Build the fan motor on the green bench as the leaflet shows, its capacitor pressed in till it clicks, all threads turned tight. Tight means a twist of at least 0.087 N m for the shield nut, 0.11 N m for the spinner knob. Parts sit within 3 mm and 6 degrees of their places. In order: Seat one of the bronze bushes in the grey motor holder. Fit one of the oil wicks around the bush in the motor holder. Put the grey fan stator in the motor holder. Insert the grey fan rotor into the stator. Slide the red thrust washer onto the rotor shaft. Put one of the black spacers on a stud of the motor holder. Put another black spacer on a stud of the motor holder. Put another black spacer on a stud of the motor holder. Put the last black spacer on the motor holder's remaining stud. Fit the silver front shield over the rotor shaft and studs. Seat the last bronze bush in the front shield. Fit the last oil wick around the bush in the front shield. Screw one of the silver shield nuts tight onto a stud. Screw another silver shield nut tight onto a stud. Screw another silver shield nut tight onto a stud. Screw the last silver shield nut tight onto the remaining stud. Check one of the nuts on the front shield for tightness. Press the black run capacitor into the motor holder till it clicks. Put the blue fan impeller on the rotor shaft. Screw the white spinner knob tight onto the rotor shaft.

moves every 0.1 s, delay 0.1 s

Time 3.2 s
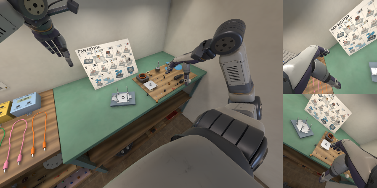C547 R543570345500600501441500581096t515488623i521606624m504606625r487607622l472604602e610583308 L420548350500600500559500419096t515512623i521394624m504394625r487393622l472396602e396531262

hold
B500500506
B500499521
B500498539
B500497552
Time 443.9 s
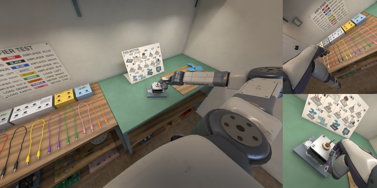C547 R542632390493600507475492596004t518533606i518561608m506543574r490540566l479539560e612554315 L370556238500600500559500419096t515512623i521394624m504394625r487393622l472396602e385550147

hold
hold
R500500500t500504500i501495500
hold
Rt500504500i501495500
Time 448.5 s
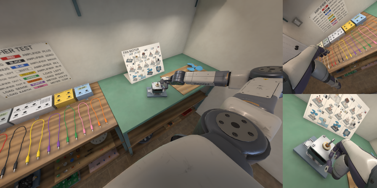C547 R542631390493599507475491596002t517533606i519556608m507543574r490540566l479539559e612553315 L370555238500600500559500419096t515512623i521394624m504394625r487393622l472396602e385550147

R501500499497528502500t501503499i501498498m499500499r500501499
R501501499496542503500t501507498i501495496m500500497r500500497l500500498
R501501499496555504500t501509496i502492495e475502531
R500501498495562504500m500500497r500500497l501500497
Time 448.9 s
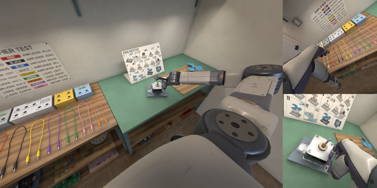C547 R543631390492599507515495599000t518534606i519556608m506543572r490540564l479539558e609554319 L370555238500600500559500419096t515512623i521394624m504394625r487393622l472396602e385550147

R500501498495566504500t501508496i502491495m500500497r500500497e458500543
R499501498494568504500m500500497l501501497
R499500499494568503500m500500497r500500497
R499500499494567504500i500492496m500500497r500500497l500500498e457501530
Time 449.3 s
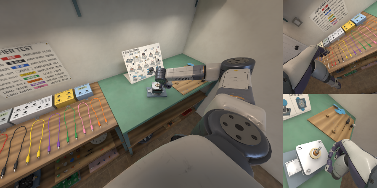C547 R543632390491599508584503554000t518535606i521555608m507543569r491540561l479540555e596555333 L370556238500600500559500419096t515512623i521394624m504394625r487393622l472396602e385550147

R499500499494563504500m500500497l500500498
R499499500495555503500m500500497r499501497l500500498
R499500500496536502500
Rt501508496m500501498l500501498
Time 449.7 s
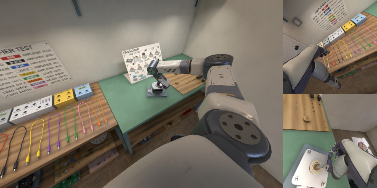C547 R542631389493599508598509480000t518535606i520554608m506543565r490540558l479540553e582555342 L370556238500600500559500419096t515512623i521394624m504394625r487393622l472396602e385550147

hold
Rt501506497i500494496m500501498r500501499l500501499
Rt501504498i499496497r500502499l500501499
Rt501502499i500498498r500501500
